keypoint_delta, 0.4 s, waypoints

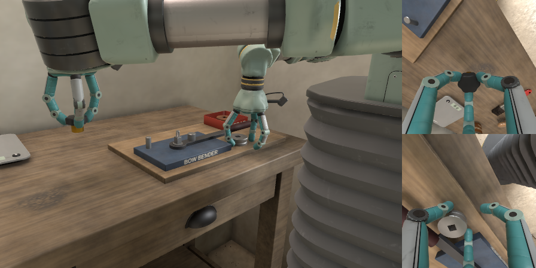R 139 301 846, 0 100 0, -39 0 -92, 62, tips 0 -41 147, 28 16 145, -38 21 146. L -246 184 629, 0 100 0, 47 0 -88, 32, tips 0 23 145, 20 -12 145, -21 -12 146. Base. Camera 331, 1 32 95, 100 -3 0

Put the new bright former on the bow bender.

R500500500503500508497500492t500498500i509506502m501501500 L500500500493499512507499487t499471483i465519474m539524466 B500500500
